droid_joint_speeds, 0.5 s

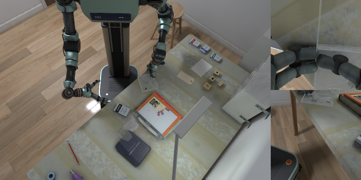R joints 13 5 62 -112 103 148, 396 -71 63, -30 88 -37, 92 37 15, 126, tips 0 -91 135, 12 90 136, -12 90 136. L joints -38 21 120 -153 78 25, 215 266 2, 0 -17 -99, 96 28 -4, 0, tips 0 9 130, 12 -4 130, -12 -4 131. Torso joints 779. Camera 1002 113 1242, -46 3 -89, 0 100 3

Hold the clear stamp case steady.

[0.30, -0.32, -0.51, -0.25, -0.02, -0.02, 0.00, 0.000, 0.000, 0.000, 0.000, 0.000, 0.000, 0.000, 0.000, 0.000, 0.08, -0.30, 0.00, -0.20, 0.14, 0.16, 1.00, 0.000, 0.000, 0.000, 0.000, 0.000, 0.000, 0.000, 0.000, 0.000, 0.000]
